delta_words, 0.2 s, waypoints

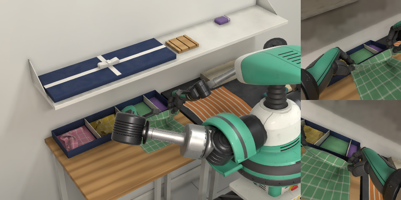R 100 1264 1594, -27 96 -5, -46 -9 88, 0, tips 15 43 122, 23 56 125, 5 55 124, -10 43 56, -22 42 51. L -60 1250 1509, 19 87 45, 41 34 -84, 0, tips 15 -40 125, 25 -47 125, 8 -49 126, -10 -43 56, -22 -42 51. Base. Camera 2119, 0 60 80, 100 0 0

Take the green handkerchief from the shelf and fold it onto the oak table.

R right 5 down 1 near 6 tipleft 1t501509497i499494498m500497498r499500500l501500501 L right 10 down 5 near 14 tipleft 1t503480492i496507497m498509495r500500500l500500500
